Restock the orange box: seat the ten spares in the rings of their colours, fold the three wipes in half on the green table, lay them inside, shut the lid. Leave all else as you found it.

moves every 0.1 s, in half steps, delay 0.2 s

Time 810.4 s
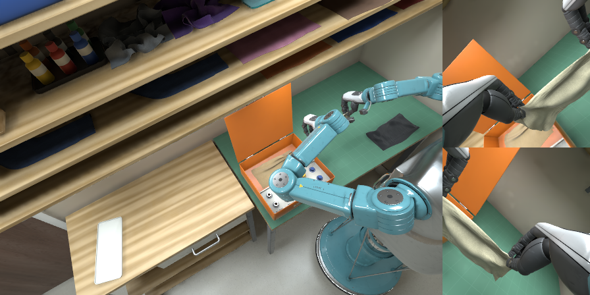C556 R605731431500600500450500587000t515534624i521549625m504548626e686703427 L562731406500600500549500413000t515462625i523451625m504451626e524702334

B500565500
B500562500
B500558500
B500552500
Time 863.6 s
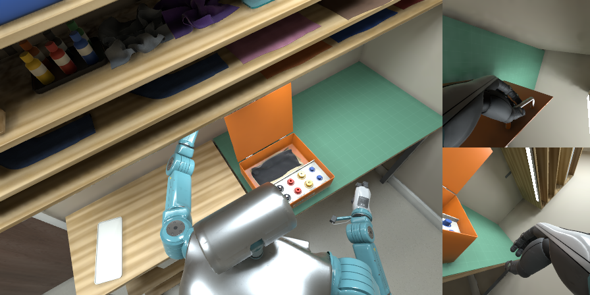C556 R606756349524582552535442574021t515529624i521565626m504565625e595749235 L507700435595473486470411467000t516458624i521436625m505454623e432707366

Lm500503499
hold
hold
L502498496503500499500
L509496487504500500500
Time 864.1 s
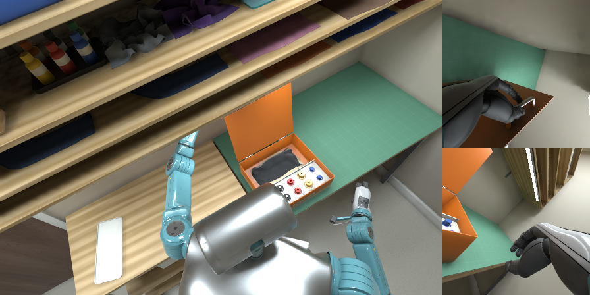C556 R606756349524582552535442574021t515529624i521565626m504565625e595749235 L507700435596474486471410467000t518458624i523436625m504460620e432707366

L518492473509502500500
L523490462509502500500e476516490
L525490459509502500500
L526494457509502500500
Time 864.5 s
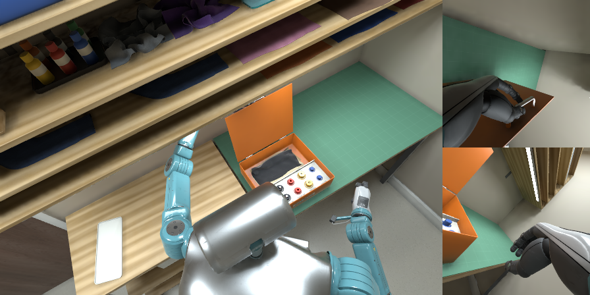C556 R606756349524582552535442574021t515529624i521565626m504565625e595749235 L509699432596476485472411464000t518457623i523436625m505460620e428709364

L526496457508500502500
L526498457508500502500
L527500460508502502500
L526502461506502501500
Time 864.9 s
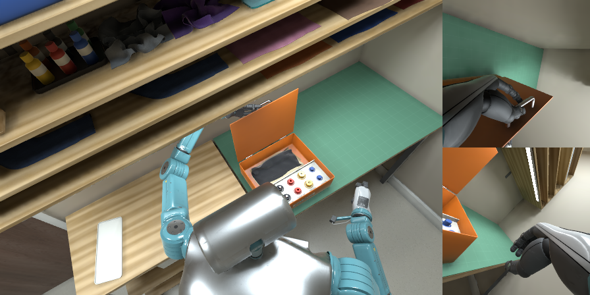C556 R606756349524582552535442574021t515529624i521565626m504565625e595749235 L514698423597480484475412459000t518458623i524436625m505460620e423712362

L526504461506502501500
L527506460508502502500
L527508460508502502500
L527510460506502501500
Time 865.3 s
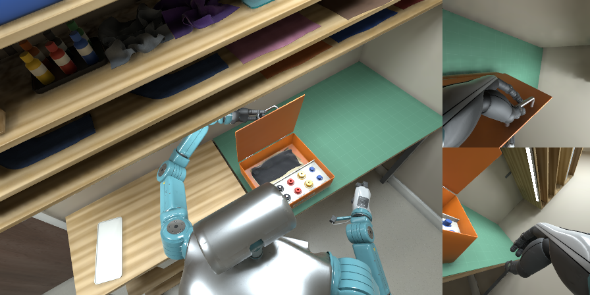C556 R606756349524582552535442574021t515529624i521565626m504565625e595749235 L518698415597483483477413456000t518458623i524436625m505460620e422713361

L526512461508502502500
L525514463508502502500
L523514467508502502500
L520514472508504502500
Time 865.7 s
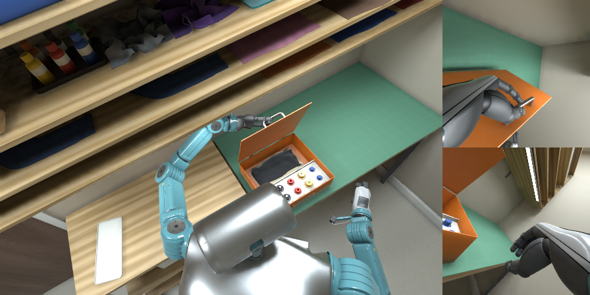C556 R606756349524582552535442574021t515529624i521565626m504565625e595749235 L523699406598486483480415451000t517458624i524437625m505460620e420714360

L516514481508504502500
L511512487506502501500
hold
L504506502
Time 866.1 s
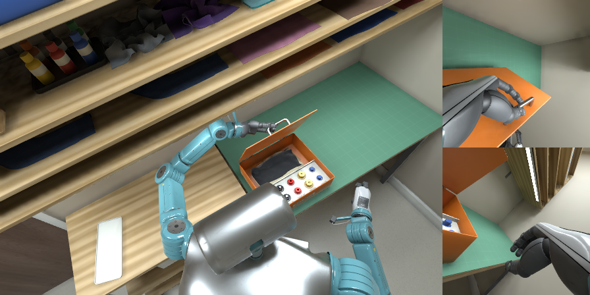C556 R606756349524582552535442574021t515529624i521565626m504565625e595749235 L527701399598491481482418446000t517459624i524437625m505460620e419715360

hold
hold
L508510497504504500500
L515516487508504502500
L521522475513504504500e503502499
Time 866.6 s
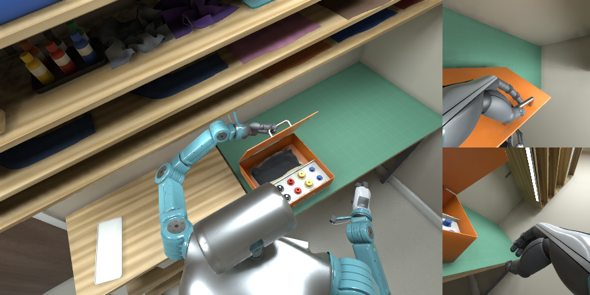C556 R606756349524582552535442574021t515529624i521565626m504565625e595749235 L528701398598491482483418446000t517459624i524437625m505460620e419715360

L527528469516502508500
L528532465520502510500
L529534463520502510500
L528536465520502510500t503467482i496522491
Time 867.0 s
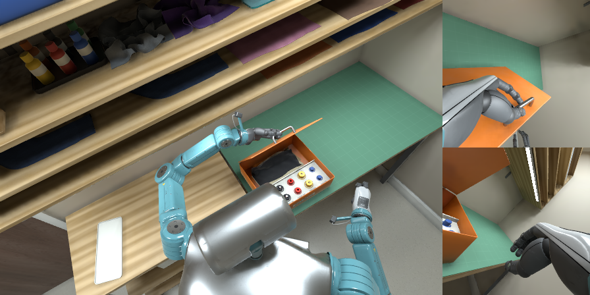C556 R606756349525582552535442574021t515529624i521565626m504565625e594749235 L532705391598499480486423438000t517460624i524438625m505460620e420715360

L527536467520502510500
L527540469519502511500
L525542472519502511500
L520546477521500512500t501473485
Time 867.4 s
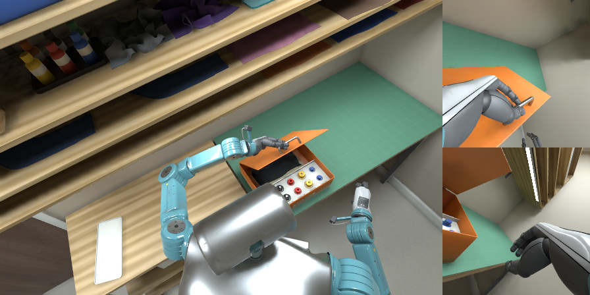C556 R606756349524582552535442574021t515529624i521565626m504565625e594749235 L538711381598510480492433426000t519454621i518443623m505461620e424718360

L519548480519500511500
L519550480519500511500
L518552482519498511500
L517552484519498511500e517520493
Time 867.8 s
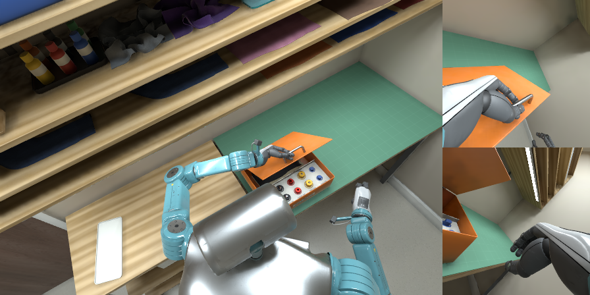C556 R606756349524582552535442574021t515529624i521565626m504565625e594749235 L542718374596519481495443418000t519454621i517444623m505461620e427721359

L516552486521498512500e519520494
L514552489521498512500e517522493
L512554490519498511500e516524490
L510550494517498511500
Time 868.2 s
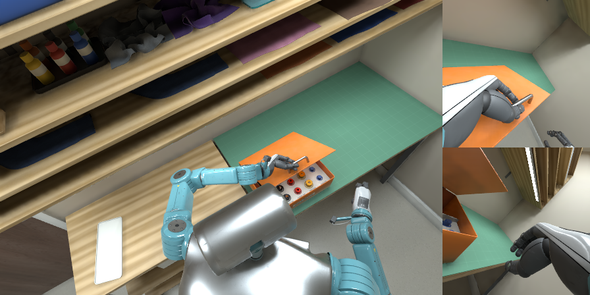C556 R606756349524582552535442574021t515529624i521565626m504565625e594749235 L546727367594530485500455410000t519453621i517444623m505461620e432726358

L509544500515500510500
L505534504512500508500
L503528508509498504500
hold
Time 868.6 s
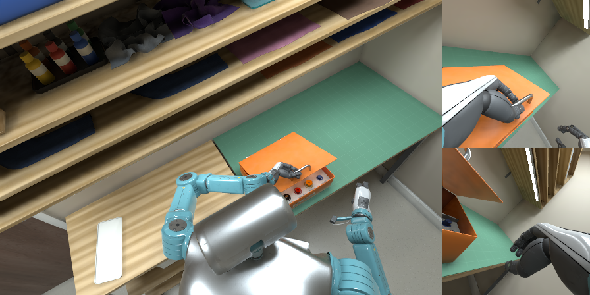C556 R606756349524582552535442574021t515529624i521565626m504565625e595750235 L548735362592537488502466406000t519453621i517444623m505461620e436730356

hold
hold
L499512515503498504500
L500518509505498504500
L503524504508498506500
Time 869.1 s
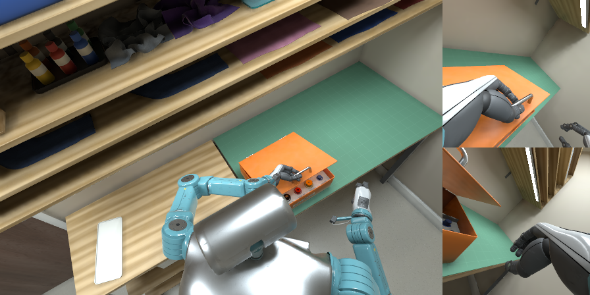C556 R606756349524582552535442574021t515529624i521565626m504565625e595750235 L549737361592538490503469405000t519453621i517444623m505461620e437732355

L503530499511498505500
L504532497513500506500
L504534497512500508500i503518492e505506494
L504534497512498508500e507506495
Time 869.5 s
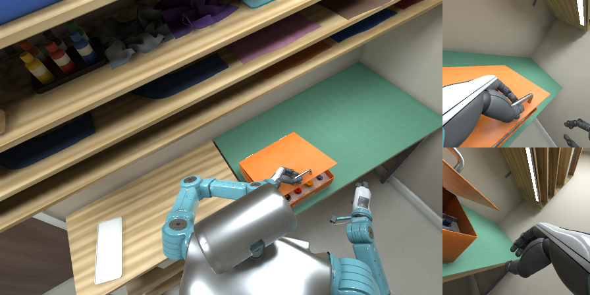C556 R606756349524582552535442574021t515529624i521565626m504565625e595750236 L550742359590542493504475403000t520452621i517443623m505461620e439735353

L505534498513498506500i500519492m500501500
L506532496513502506500
L505530498513502504500
L504530502513500506500t500476486
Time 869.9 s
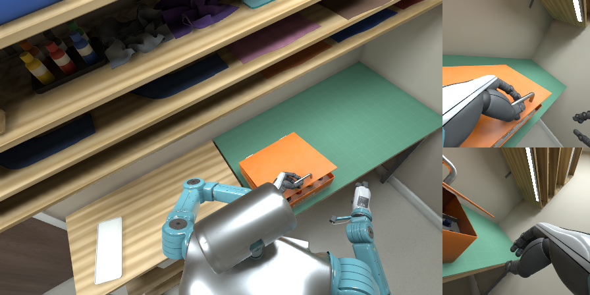C556 R606756349524582552535442574021t515529624i521565626m504565625e595749235 L550749357588548497506483402000t521451621i521442624m505463618e441737351

L501528503511500505500
L500522504507500504500i502520491m500500499
L499516506505498503500
hold
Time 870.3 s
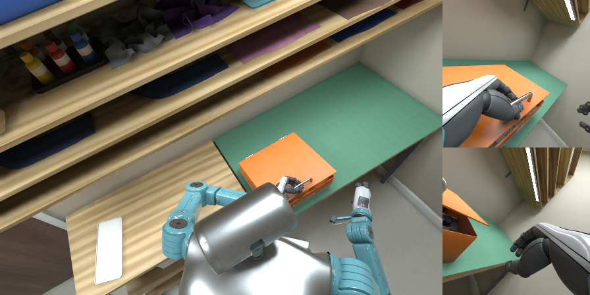C556 R606756349524582552535442574021t515529624i521565626m504565625e595749235 L551754356586551500505490401000t519450620i518441624m505462619e442739349

hold
Lm500499501
hold
hold
L500500509
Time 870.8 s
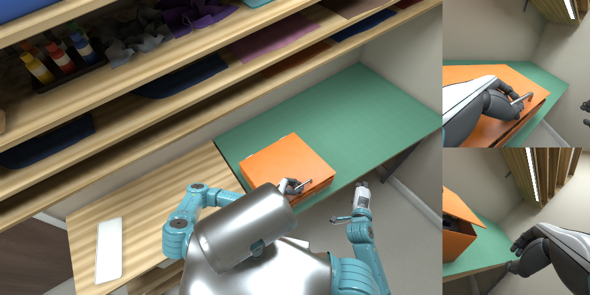C556 R606756349524582552535442574021t515529624i521565626m504565625e595749235 L551756355586552501506491401000t521450620i522441624m505463618e443740348

L500502509504502502500
L499506506e499494506
L499510506506500501500e500496504
L501510507506500501500
L501510507505500503500
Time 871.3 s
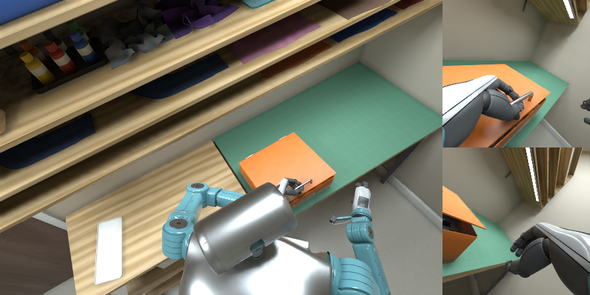C556 R606756349524582552535442574021t515529624i521565626m504565625e595750235 L551758355585553501506493400000t521450620i522441624m505463618e443740349

L501510507505500503500
L501510507506500501500
L501510507506500501500
L501512507505500503500
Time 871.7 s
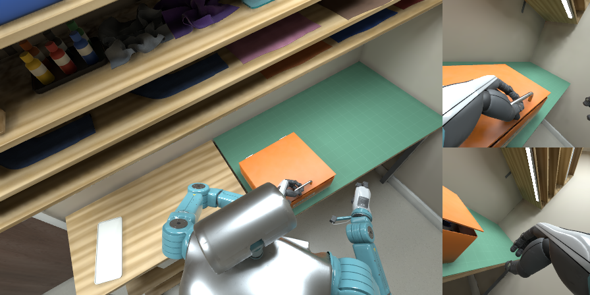C556 R606756349524582552535442574021t515529624i521565626m504565625e595750235 L552760355584554503506496400000t521450620i522441624m505463618e444740348

L501510507505500503500
L501510507505500503500
L501510507506500501500
L501510507506500501500
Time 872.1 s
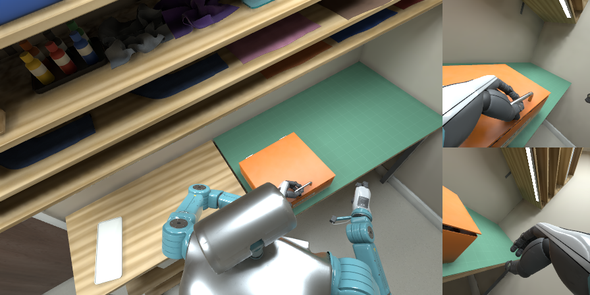C556 R606756349524582552535442574021t515529624i521565626m504565625e595750235 L552762355583555505506499400000t521450620i522441624m505463618e444741347

L501510507505500503500
L501508507
L500506509504502502500m500499502
L498508508
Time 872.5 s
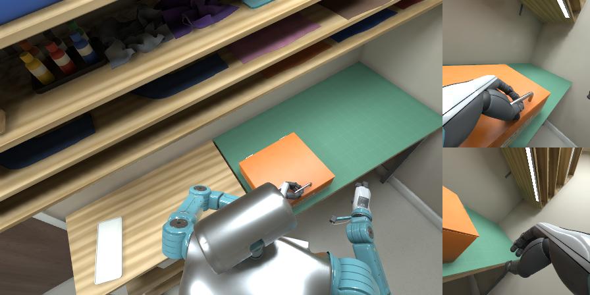C556 R606756349524582552535442574021t515529624i521565626m504565625e595750235 L552764355583556506507501400000t521450620i522441624m505463617e445742346

L499510506504500502500
Lt499476486
L500500500500500500500
hold
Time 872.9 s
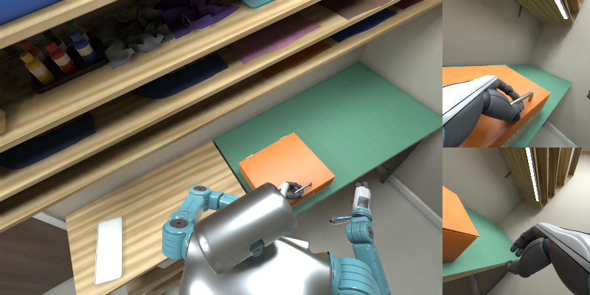C556 R606756349524582552535442574021t515529624i521565626m504565625e595749235 L552764355583556507506503400000t521450620i522442624m506465617e444742346

Li498521491
hold
L501500503
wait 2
L501502503
L501504503
L502506501t499475486
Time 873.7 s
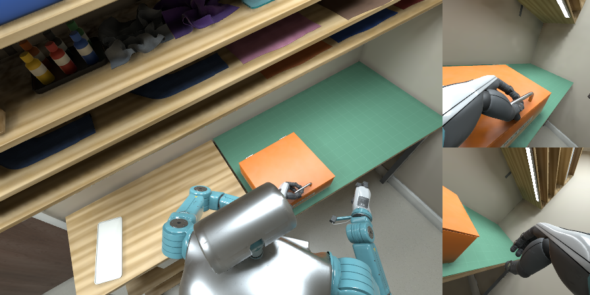C556 R606756349524582552535442574021t515529624i521565626m504565625e595750235 L552764355582556507507502400000t521450621i523441625m506465617e445742346

L500510500
L500512500
L502514501t500475485
L502516501
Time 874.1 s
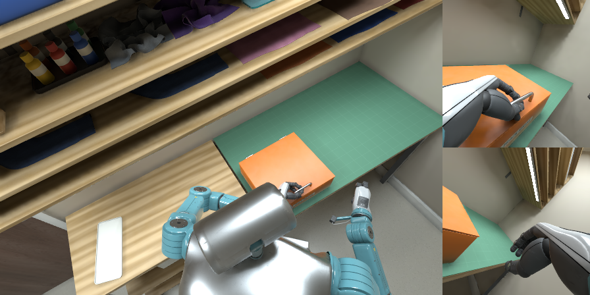C556 R606756349524582552535442574021t515529624i521565626m504565625e595749235 L552764355583556507507502400000t521450621i523442625m506466616e445743346

L500518500
L502500501500500500500
L500500500499502502500
hold
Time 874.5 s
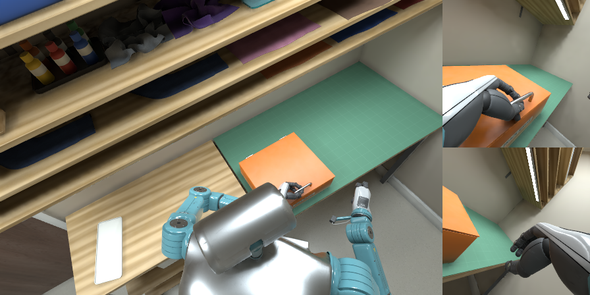C556 R606756349524582552535442574021t515529624i521565626m504565625e595750235 L552764355583556508508502400000t521450621i523442625m507466616e445743345

hold
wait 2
Lt499476486i496520491
Lt497491494i497510495m498486507
Lt496519503i500491500m496469510
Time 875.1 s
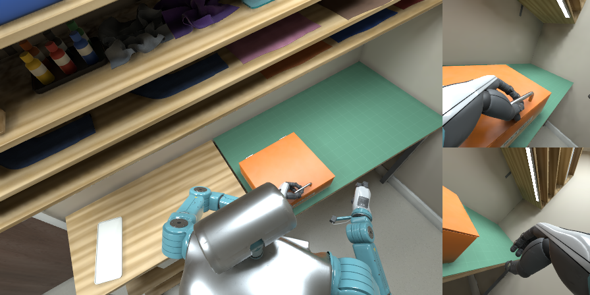C556 R606756349524582552535442574021t515529624i521565626m504565625e595750235 L552764355582556507507502400000t520450621i523442625m506466616e445743346

Lt497534504i503481501m496458509
Lt498531504i502479501m499460507
Lt499523501i501482500m500467504
Li500493500m502474501
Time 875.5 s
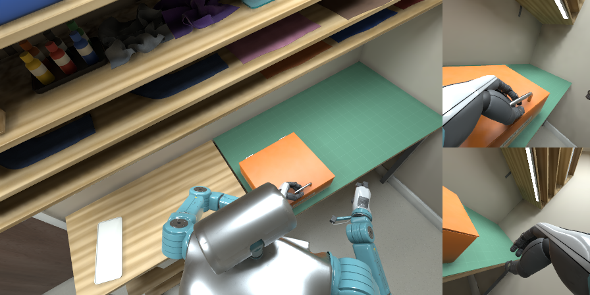C556 R606756349524582552535442574021t515529624i521565626m504565625e595749235 L552763354583555506506502400021t516471624i521428625m503441622e444743346

Li500499500m501480501
Li500503500m500486500
Lm499492501
Lm499497501
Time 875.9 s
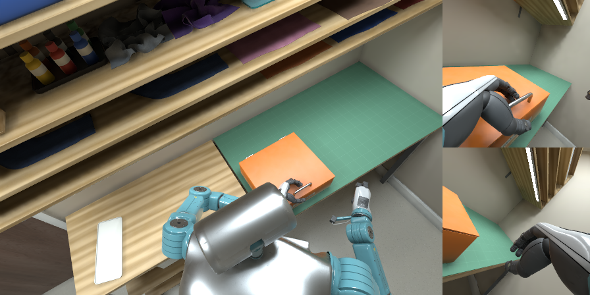C556 R606756349524582552535442574021t515529624i521565626m504565625e595750235 L552763355583556507506503400055t515486624i521417625m506414624e444743346

Lm498500502
Lm498503502
L500506504m498504502
L500506504m497506501
L500506504m497506501
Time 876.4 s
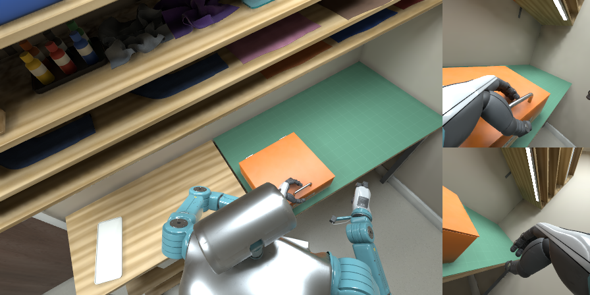C556 R606756349524582552535442574021t515529624i521565626m504565625e595750235 L552763355583556507506504400056t515487624i521420625m507411625e444743346

L500504504m497507500
L498504504m497507500
L498506504m497507499
Lm497507499
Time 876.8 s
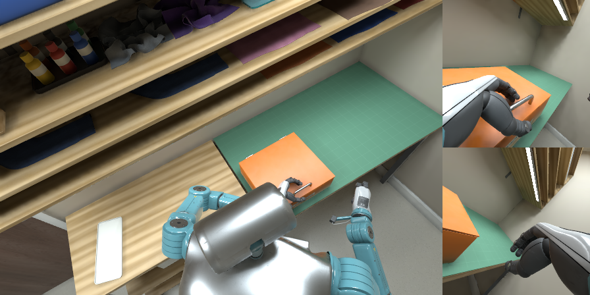C556 R606756349524582552535442574021t515529624i521565626m504565625e595750235 L552763356583556507506504400054t515487624i521420625m505416626e444742346

hold
hold
L495496497
L492484494m498504500
L487466494m499503500e495488511
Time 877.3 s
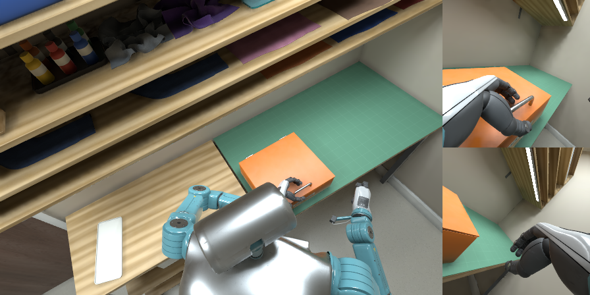C556 R606756349524582552535442574021t515529624i521565626m504565625e595750235 L552762357583555507506504400052t515487624i521420625m504419625e444742347

L485454495m501498500e492482516
L481450497495500497500m502497500e488482516
L479450501491500496500m502497500e482484514
L476450504489500495500e478484514
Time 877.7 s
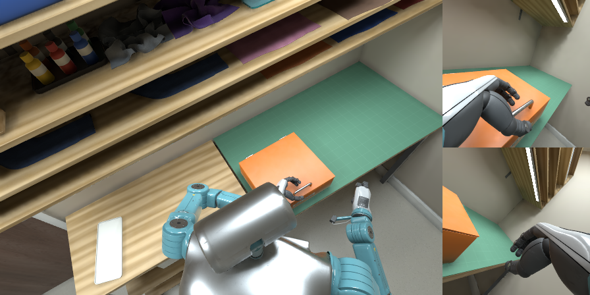C556 R606756349524582552535442574021t515529624i521565626m504565625e595749235 L549755355583556506506502400051t515487624i521420625m503422625e442739349

L477452506489500495500e477482515
L478460509489500495500e476484513
L480466510492500494500e478486509
L483474507495500496500e482488509
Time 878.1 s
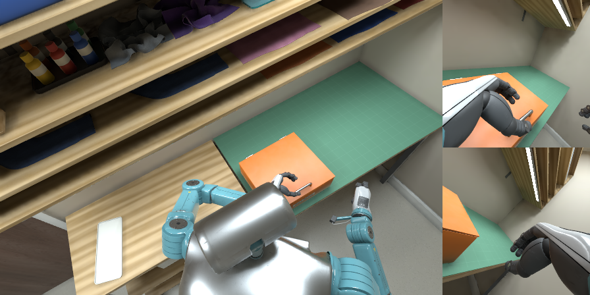C556 R606756349524582552535442574021t515529624i521565626m504565625e594749235 L545746356585553503506495400052t515487624i521420625m504420625e439736351

L488482505496500498500
hold
hold
hold
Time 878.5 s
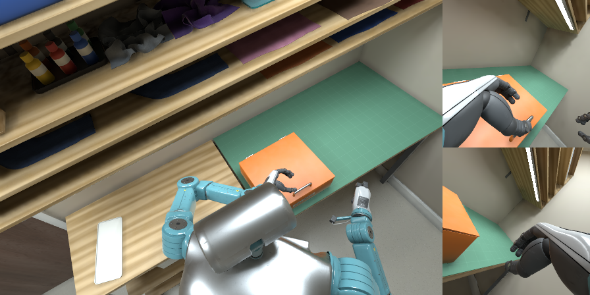C556 R606756349524582552535442574021t515529624i521565626m504565625e595750235 L541740358586551500506491401052t515487624i521420625m504420625e435734353

B497500500
L500500500 B488500500
B475500500
B463500500
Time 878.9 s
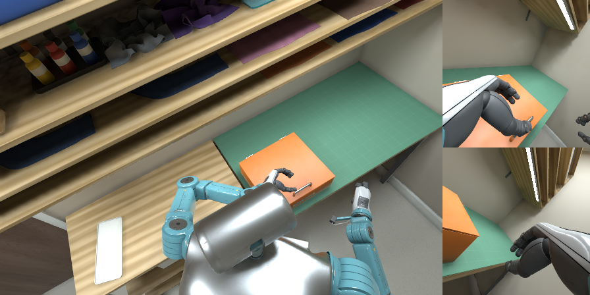C556 R606756349524582552535443574021t515529624i521565626m504565625e595750235 L541740357586551500506490401052t515487624i521420625m504420625e435734353

B453500500
B445500500
B439500500
B437500500
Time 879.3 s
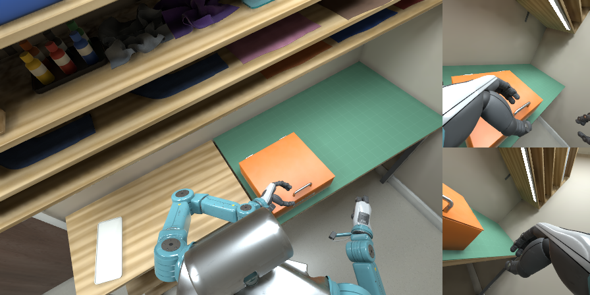C556 R602756332524582552535443574021t515529624i521565626m504565625e591750221 L536740340586551500506490401052t515487624i521420625m504420625e431734339

B438500500
B442500500
B448500500
B457500500
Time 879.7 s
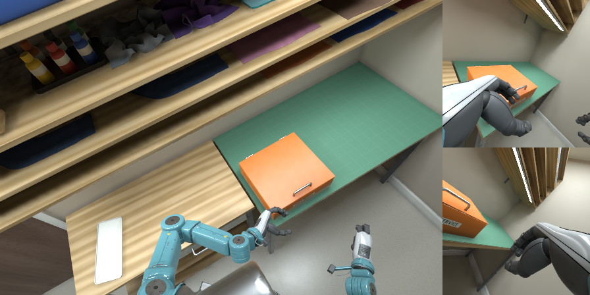C556 R594756302524582552535442574021t515529624i521565626m504565625e582750188 L528740310586551500506490401052t515487624i521420625m504420625e422734306

B468500500
B480500500
hold
hold
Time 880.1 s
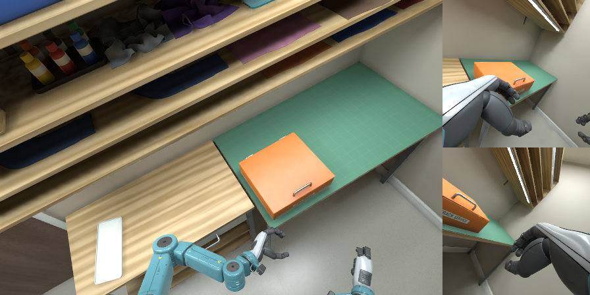C556 R590756287524582552535442574021t515529624i521565626m504565625e579750175 L524740296586551500506490401052t515487624i521420625m504420625e419734293

hold
hold
hold
hold
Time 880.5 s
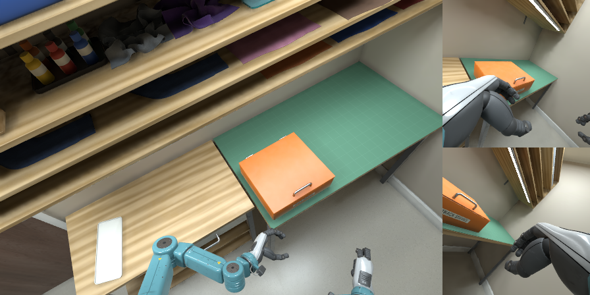C556 R590756287524582552535442574021t515529624i521565626m504565625e578750174 L524740296586551500506490401052t515487624i521420625m504420625e418734292

hold
Rt500498500i500502500m500502500 Lt500503500i500497500m500497500
Rt500492500i500508500m500508500 Lt500508500i500492500m500491500
Rt500487500i500513500m500513500 Lt500513500i500487500m500486500
Rt500483500i500516500m500516500 Lt500517500i500486500m500484500
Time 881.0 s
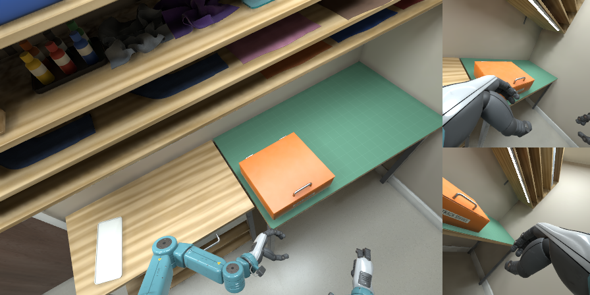C556 R590756287524582552535442574026t515526624i521568626m504568625e578750174 L524740296586551500506490401058t515490624i521416625m504417625e418734291

Rt500482500i500517500m500517500 Lt500517499i500483499m500483500
Rt500482500i500517500m500517500 Lt500513499m500488500
Rt500482500i500517500m500518500 Li500493499
Rt500483498i500516498m500518500
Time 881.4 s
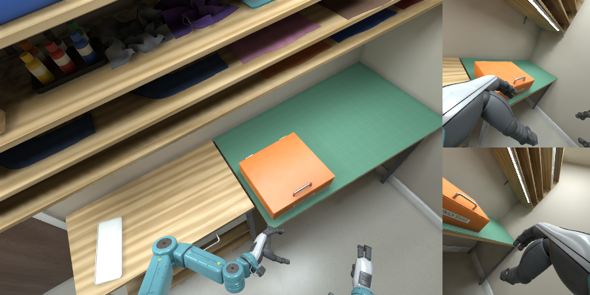C556 R590756287524582552535442574069t515505625i521589626m504589625e578750174 L524740296586551500506490401096t515510624i521396625m504396626e418734291

Rt500489498i500511498 Lt500501500m500499500
hold
hold
hold
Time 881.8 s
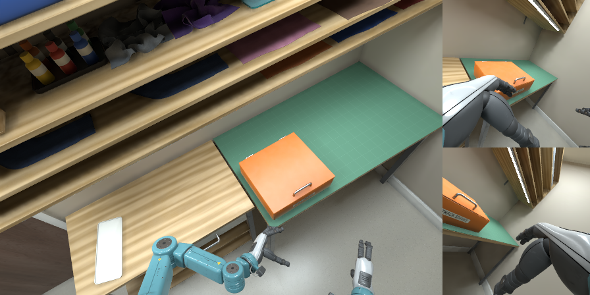C556 R590756287524582552535442574096t515489623i521606624m504606625e578750174 L524740296586551500506490401096t515513623i521394624m504394626e418734291

hold
hold
hold
hold
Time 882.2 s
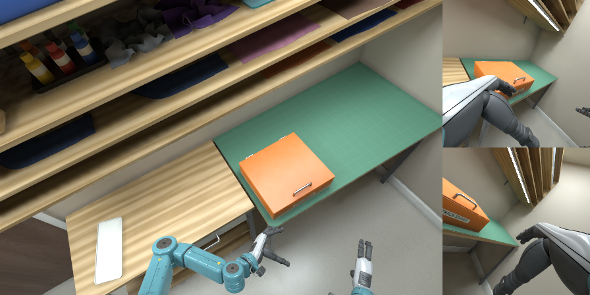C556 R590756287524582552535442574096t515488623i521606624m504607625e578750174 L524740296586551500506490401096t515512623i521394624m504394626e418734291

hold
hold
hold
hold
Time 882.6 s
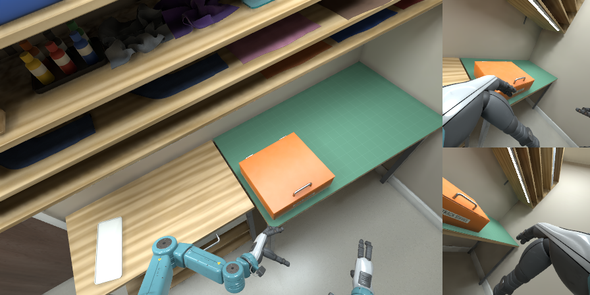C556 R590756287524582552535442574096t515488623i521606624m504607625e578750174 L524740296586551500506490401096t515512623i521394624m504394626e418734291

done
